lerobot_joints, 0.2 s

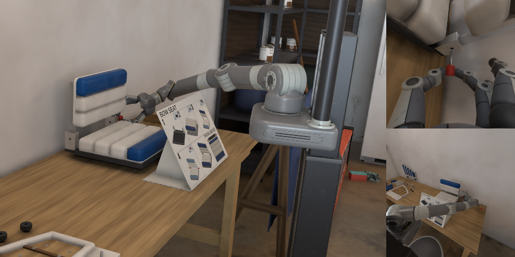R joints 60 96 55 31 -11 76 -100, 764 -388 84, 71 56 -42, 56 -10 82, 14, tips 0 -21 175, 30 95 176, 0 17 177, -30 98 176. Torso joints 766. Base. Camera 134 1715 679, 13 -95 -28, -99 -16 7
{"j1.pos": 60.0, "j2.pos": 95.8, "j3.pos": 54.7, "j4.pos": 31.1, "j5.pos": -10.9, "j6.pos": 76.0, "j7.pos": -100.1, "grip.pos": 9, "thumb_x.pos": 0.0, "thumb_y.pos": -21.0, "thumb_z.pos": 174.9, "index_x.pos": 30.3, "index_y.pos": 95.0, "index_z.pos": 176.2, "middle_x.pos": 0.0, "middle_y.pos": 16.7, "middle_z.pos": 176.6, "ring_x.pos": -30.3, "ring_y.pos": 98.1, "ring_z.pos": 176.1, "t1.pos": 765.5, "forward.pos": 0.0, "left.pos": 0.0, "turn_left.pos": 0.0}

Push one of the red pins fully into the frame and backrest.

{"j1.pos": 54.9, "j2.pos": 96.2, "j3.pos": 50.9, "j4.pos": 24.1, "j5.pos": -13.2, "j6.pos": 82.1, "j7.pos": -92.8, "grip.pos": 0, "thumb_x.pos": 0.0, "thumb_y.pos": 0.2, "thumb_z.pos": 166.1, "index_x.pos": 30.3, "index_y.pos": 95.0, "index_z.pos": 176.3, "middle_x.pos": 0.0, "middle_y.pos": -15.4, "middle_z.pos": 159.6, "ring_x.pos": -30.3, "ring_y.pos": 108.8, "ring_z.pos": 169.5, "t1.pos": 765.1, "forward.pos": 0.4, "left.pos": 0.0, "turn_left.pos": 0.0}
